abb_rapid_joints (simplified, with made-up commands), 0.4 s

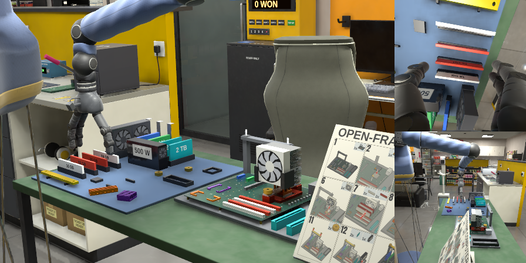R joints 81 16 -106 95 -72 -10 98, 701 33 86, 0 -1 -100, 34 94 0, 142, tips 0 -83 177, 15 81 178, -15 81 179. Torso joints 920. Base. Camera -962 -948 577, 91 34 -24, 34 -94 -4
MoveAbsJ [81.3,16.3,-106.3,94.5,-72.3,-10.2,97.9], v10, fine, tool0;
g_MoveTo 141.7;
Set_thumb [0.0,-83.0,176.7];
Set_index [15.2,81.2,178.2];
Set_middle [-15.2,81.3,178.6];
Set_torso [920.2];
Set_base [0.0,0.0,0.0];

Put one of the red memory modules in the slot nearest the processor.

MoveAbsJ [80.7,16.2,-106.5,94.0,-71.8,-10.7,97.4], v10, fine, tool0;
g_MoveTo 142.2;
Set_thumb [0.0,-82.5,176.7];
Set_index [15.2,81.6,178.1];
Set_middle [-15.2,81.6,178.5];
